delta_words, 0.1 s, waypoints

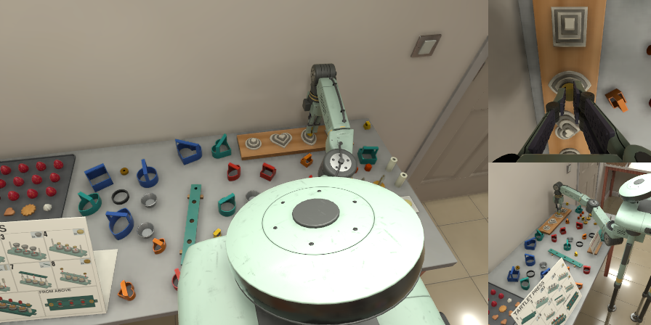R 275 889 949, 0 100 0, 17 0 -99, 12. Base. Camera 969, 1 76 65, 100 -1 0

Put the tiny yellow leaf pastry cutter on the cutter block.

R down 2 tipaway 0 close 2 B501500500
